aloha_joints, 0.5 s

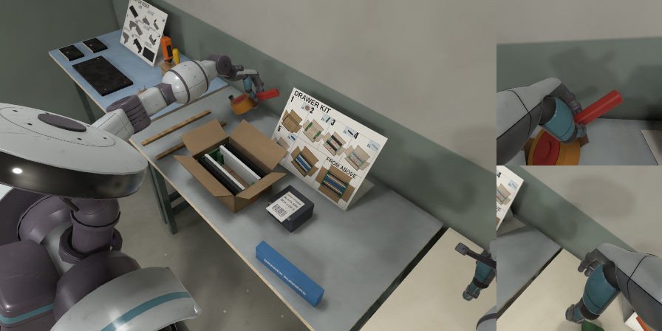R joints 107 75 -80 98 78 -57 20, 758 -495 237, 0 2 -100, 100 10 1, 85, tips 21 5 153, 30 110 155, 6 110 155. L joints 88 47 -49 48 79 -48 18, 978 548 124, 18 -43 -88, -93 -35 -2, 16, tips 21 -40 153, 29 -76 154, 5 -77 154. Torso joints 463. Base. Camera 93 -436 1009, 45 54 -71, 76 -65 0
[1.533, 0.812, -0.854, 0.829, 1.373, -0.845, 0.314, 0.13, 0.021, -0.040, 0.153, 0.029, -0.076, 0.154, 0.005, -0.077, 0.154, 1.875, 1.312, -1.391, 1.704, 1.354, -1.003, 0.349, 0.71, 0.021, 0.005, 0.153, 0.030, 0.110, 0.155, 0.006, 0.110, 0.155, 0.463, 0.000, 0.000, 0.000]

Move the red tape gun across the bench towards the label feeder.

[1.393, 0.895, -0.681, 0.935, 1.548, -0.715, 0.469, 0.01, 0.025, -0.076, 0.138, 0.029, -0.056, 0.145, 0.006, -0.064, 0.149, 1.875, 1.314, -1.391, 1.706, 1.353, -1.003, 0.349, 0.71, 0.021, 0.005, 0.153, 0.030, 0.111, 0.155, 0.006, 0.110, 0.155, 0.463, 0.000, 0.000, 0.000]
